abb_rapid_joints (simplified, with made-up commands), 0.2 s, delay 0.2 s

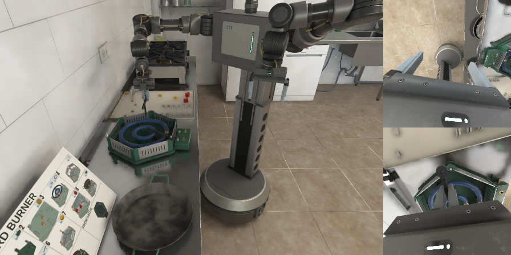R joints 94 47 -110 102 -73 -1 102, 499 -356 185, 0 -1 -100, -67 74 0, 7. L joints 132 48 -121 128 -75 23 -172, 418 324 383, 0 0 -100, 38 -93 0, 110. Torso joints 874. Base. Camera 1226 683 790, -61 -57 -54, -68 73 -1
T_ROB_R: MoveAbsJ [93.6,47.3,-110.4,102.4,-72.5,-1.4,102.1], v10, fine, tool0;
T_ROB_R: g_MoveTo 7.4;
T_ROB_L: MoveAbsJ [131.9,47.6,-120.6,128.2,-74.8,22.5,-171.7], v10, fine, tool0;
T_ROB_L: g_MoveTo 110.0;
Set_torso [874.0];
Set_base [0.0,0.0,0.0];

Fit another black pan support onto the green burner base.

T_ROB_R: MoveAbsJ [89.9,42.2,-109.4,98.0,-70.7,-2.6,107.0], v150, fine, tool0;
T_ROB_R: g_MoveTo 0.4;
T_ROB_L: MoveAbsJ [131.9,47.6,-120.6,128.3,-74.7,22.5,-171.7], v10, fine, tool0;
